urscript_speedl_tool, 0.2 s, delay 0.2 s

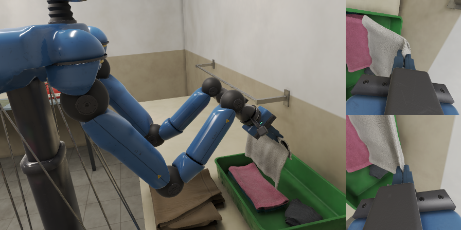R 330 410 785, 73 67 15, 66 -74 14, 5. L 291 409 971, 73 67 15, 66 -74 13, 7. Base. Camera 702, -3 36 93, 100 7 0

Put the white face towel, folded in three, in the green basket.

speedl(in_tool([0.000, -0.055, 0.054, 0.15, 0.00, 0.00]), a=5) # right
rq_move(243) # right
speedl(in_tool([-0.001, -0.055, 0.052, 0.14, 0.00, 0.00]), a=5) # left
rq_move(238) # left
set_base([0.000, 0.000, 0.00])
